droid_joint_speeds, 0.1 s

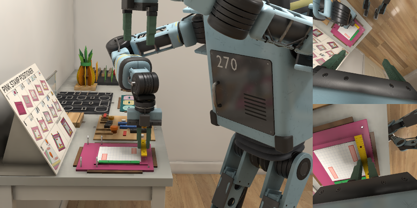R joints 78 46 -96 124 63 -81 21, 320 -177 864, -1 0 -100, -87 49 0, 17. L joints 112 0 -67 76 95 -114 79, 430 -43 1228, 0 0 -100, 0 100 0, 110. Torso joints 498. Base. Camera 978 879 1325, -54 -81 -25, -84 55 4

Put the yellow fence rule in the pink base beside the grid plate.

[-0.03, -0.07, -0.01, -0.05, -0.03, 0.01, 0.02, 0.89, 0.00, 0.01, 0.00, 0.00, 0.00, 0.00, 0.00, 0.00, 0.000, 0.000, 0.000, 0.00]
